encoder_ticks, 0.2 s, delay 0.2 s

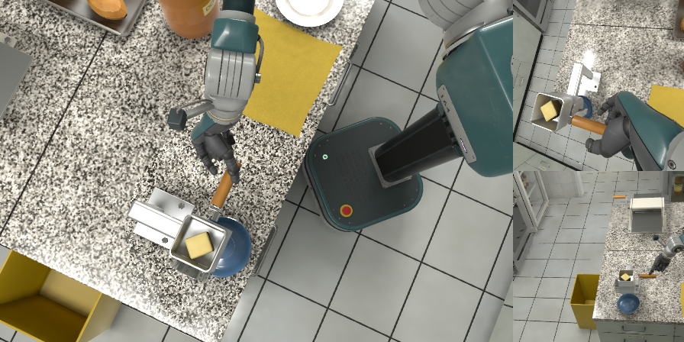R joints 107 54 -113 118 -93 51 -47, 499 -56 1189, -1 81 -58, 50 -50 -70, 33, tips 15 14 125, 15 79 126, 6 44 74, -10 40 66, -22 40 59. Torso joints 885. Camera 481 68 2055, -5 -12 -99, -94 35 0
3263,2662,764,3395,989,2630,1518,33,15,14,125,15,79,126,6,44,74,-10,40,66,-22,40,59,885

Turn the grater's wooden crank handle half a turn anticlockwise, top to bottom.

3252,2662,740,3418,946,2606,1553,32,15,14,125,15,80,125,6,44,74,-10,40,66,-22,39,59,886
